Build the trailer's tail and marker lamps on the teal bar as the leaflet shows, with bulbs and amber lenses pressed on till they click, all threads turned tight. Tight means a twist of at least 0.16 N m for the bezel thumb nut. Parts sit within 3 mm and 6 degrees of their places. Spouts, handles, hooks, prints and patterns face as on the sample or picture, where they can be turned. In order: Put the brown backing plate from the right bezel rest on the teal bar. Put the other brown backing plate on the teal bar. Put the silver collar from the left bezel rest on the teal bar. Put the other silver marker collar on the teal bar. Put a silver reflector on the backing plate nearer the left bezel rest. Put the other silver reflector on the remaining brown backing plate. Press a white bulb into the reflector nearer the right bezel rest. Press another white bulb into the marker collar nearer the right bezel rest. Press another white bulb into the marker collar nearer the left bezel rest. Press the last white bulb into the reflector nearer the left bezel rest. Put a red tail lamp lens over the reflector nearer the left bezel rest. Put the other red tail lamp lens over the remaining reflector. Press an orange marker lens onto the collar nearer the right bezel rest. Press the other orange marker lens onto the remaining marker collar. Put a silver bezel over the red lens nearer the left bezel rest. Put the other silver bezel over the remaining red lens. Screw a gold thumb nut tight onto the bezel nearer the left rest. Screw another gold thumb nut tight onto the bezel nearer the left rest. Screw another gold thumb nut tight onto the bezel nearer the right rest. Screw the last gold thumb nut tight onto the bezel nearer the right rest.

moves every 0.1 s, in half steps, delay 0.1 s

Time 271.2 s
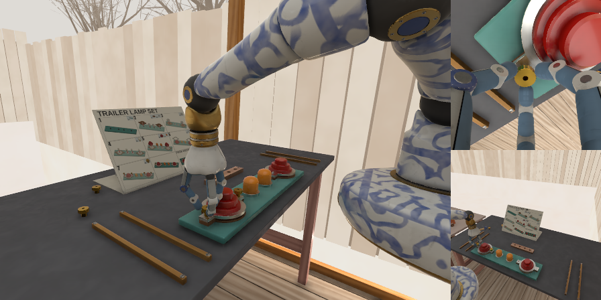C514 R492564376505599509598497480025t500480646i517511646m482511647e545474318

R500498500498492498500m498501500
R500492498497450494500t500499500i502500500
R500486498495406491500
R500488500493384489500e502466518
R500496502493380489500e500472520
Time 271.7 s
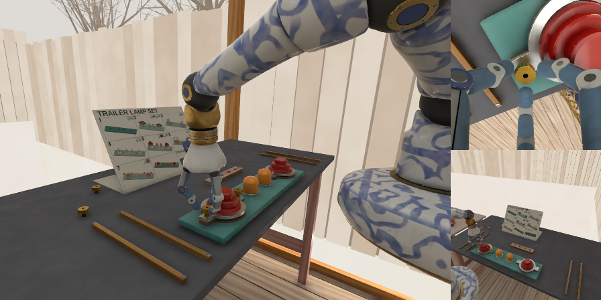C514 R493562376506599509596492525030t500477646i520512646m480511646e546468321

R500500500493378489500
R500498498493378489500t500499500
R500498500493378489500
R500500500493378489500e501470528
R500500500493378489500
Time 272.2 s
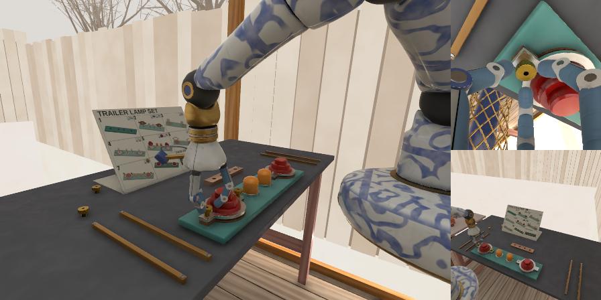C514 R492562376506599509519490598031t500476646i520512646m480511647e546460328

R502498500493378489500
R500498500493378489500e501472534
R500498500493378489500
R500500500493378489500
R500500502493378489500
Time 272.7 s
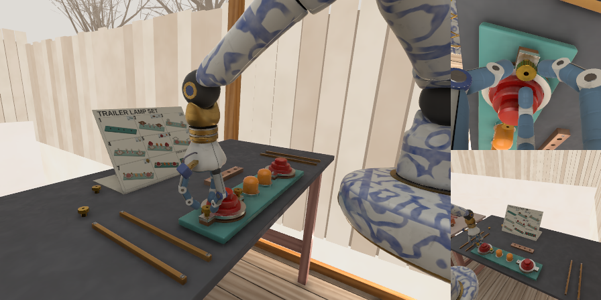C514 R492562376506599509420499560031t500476646i520512646m480511647e546452338

R500498502493378489500e500480536
R500498500493380489500
R500500498493380489500
R500500500493378489500
R500498500493378489500
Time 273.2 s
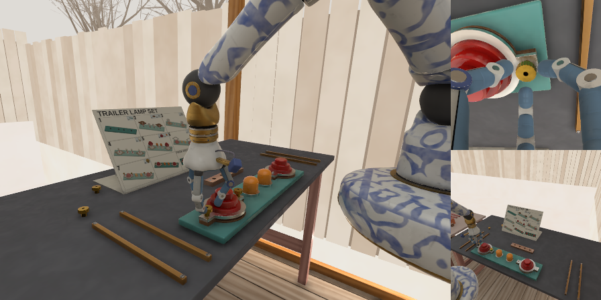C514 R492562376506599509411509455031t500476646i520512646m480511647e547447349

R500498500493380489500e502490536
R500500500493380489500
R500500500493378489500
R500498500493378491500
R500500500493378491500e502494536
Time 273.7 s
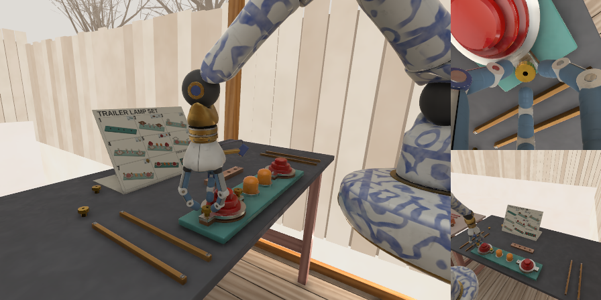C514 R492562376506599509502508400031t500476646i520512646m480511647e547444360

R502506500493378489500
R502512500493378489500t500502500i498499500m502499500
R502514502493380489500t500508500i494496500m507496500
R502514502495388491500t500510500i492495500m504498500
R500508500496428496500t500504500i496498500m505498500
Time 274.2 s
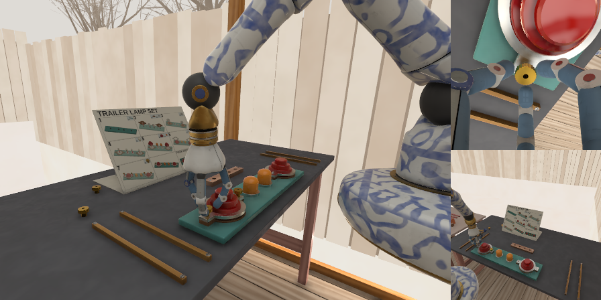C514 R493564376506599509590498457023t500481647i517510646m483510647e546445370

R500504500498472498500i499500499m502499499
Rt500504497i494496496m508496496
Rt500509496i489493494m512494494
R502502500500510502500t500511495i486491493m514493493
R502500500502552504500t500507498i491494496m510496496
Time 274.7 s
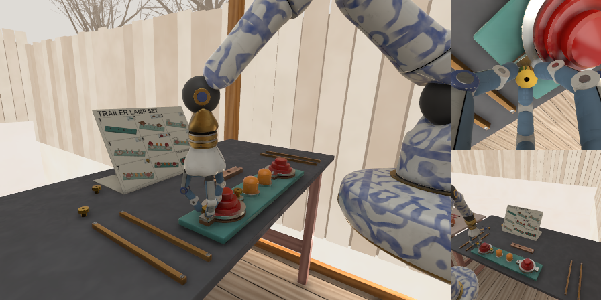C514 R493565376506599509597496478019t500483646i515509646m485508646e546445371

R502502500505596509500t500507497i490494495
R502502500507618509500t500509496i489494495m511495495
R502502500507622511500t500510495i487494493m512494494
R502502500507622511500t500511495i486494493m513494494e497504453
R502502500507622511500
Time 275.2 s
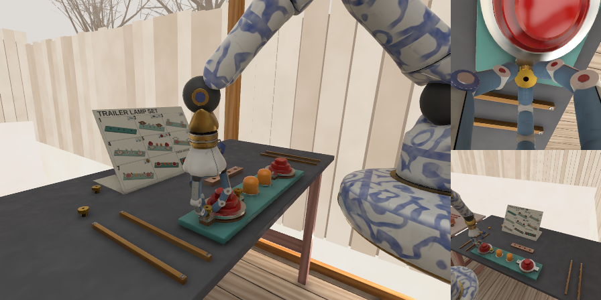C514 R493565376505600509544505410018t500483646i515508646m485508646e546445362

R502502500507624509500
R502502500507624509500
R502502500507622511500e497512453
R502502500507622511500
R502502500507624511500
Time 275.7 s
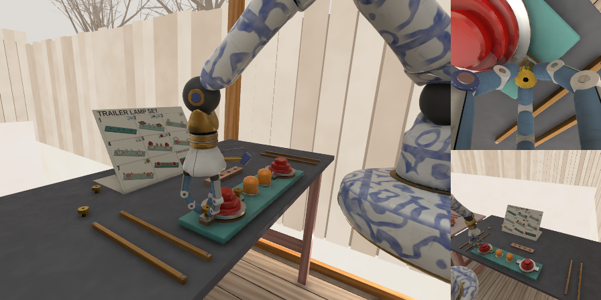C514 R493565376505599509439510422018t500483646i515508645m485508646e546447351

R502502500507624511500i488493495m514494493e499518454
R502502500507622511500
R502502500507622511500
R502502500507622509500e496526455
R502502500507622509500
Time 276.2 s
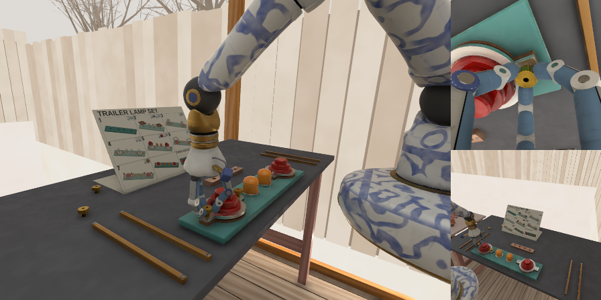C514 R493565376505599509402503521018t500483646i515509646m485509646e545452340

R500502500507624511500
R500502500507624511500e498532458
R500504500507622511500
R500504500509622511500
R502502502507622509500
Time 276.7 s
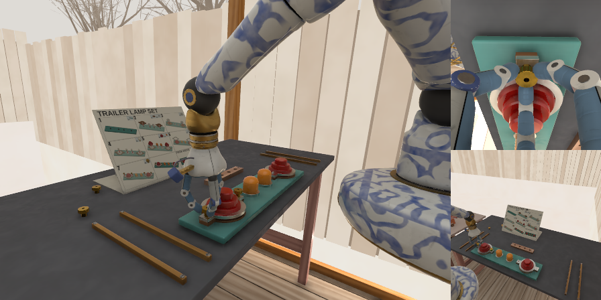C514 R493565376506599508476493597018t500484646i515509646m485509647e545459330

R502504502507622509500e497538466
R502504502507622511500
R502502502509624511500
R502504504507624509500e499538472
R502504504507624509500i486493493
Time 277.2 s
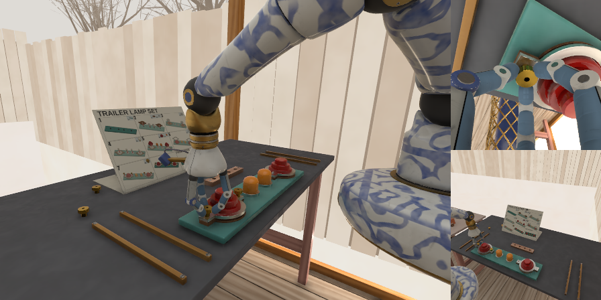C514 R493565376506599508577490563018t500483646i516508646m485508646e545468323

R502504502507622511500
R502502502507614509500t500508497i489495495m510495495e500534478
R502498502506574505500t500503499i496498499m503498499
R502492502t500500499i501500500m500501500
Rt500499500i501501500m499501500
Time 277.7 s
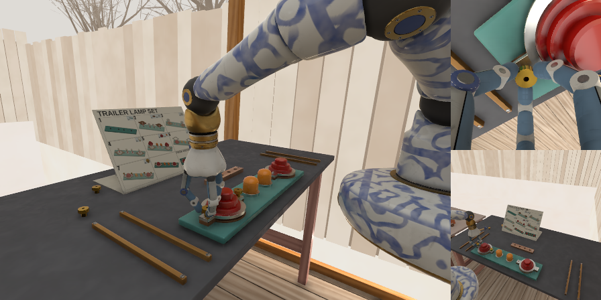C514 R492565376506599508598496481020t500482647i516509647m484508647e545474319

R502496502500500500500t500499499i502501499m499501499
Rt500499499m499501499
Rt500497499i504502500m498502499
Rt500497500m498502500
hold
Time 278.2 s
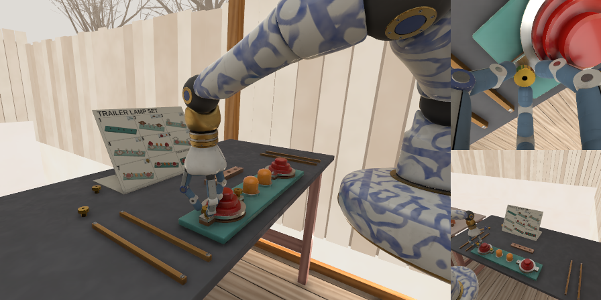C514 R493564376506599508598496480027t500478646i519510646m482510646e545473319

hold
R500492500496450496500m499501500
R498484500495402491500i501501500e505466515
R500488500493380491500e504464519
R500496500493378489500e502468520
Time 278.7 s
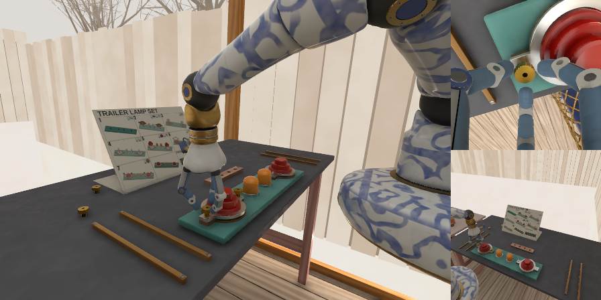C514 R492562376506599508593492536031t500477646i521511646m480512646e546468321

R500498500493378489500
R500498500493378489500
R500500500493378489500e501468526
R500500500493378489500
R500498500493378489500
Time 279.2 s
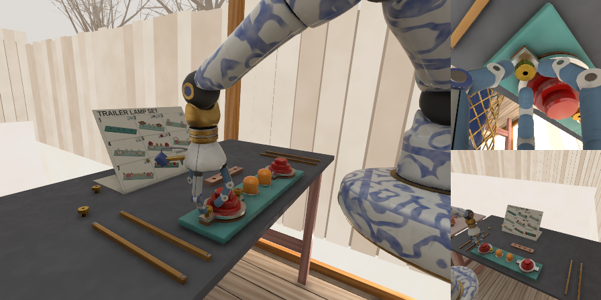C514 R492562376506599509508491599031t500477646i521511646m480512646e546459329

R500498500493378489500e503472532
R500500500493380489500
R500500500493380489500
R500498500493378489500
R500498500493378489500e502476536
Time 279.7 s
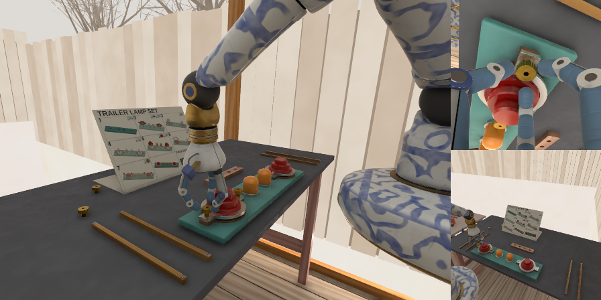C514 R493562376506599509414501551031t500477646i521511646m480512646e546452338

R500498500493378489500
R500500500493378489500
R500500500493380489500e500484538
R500500500493380489500
R500498500493378489500
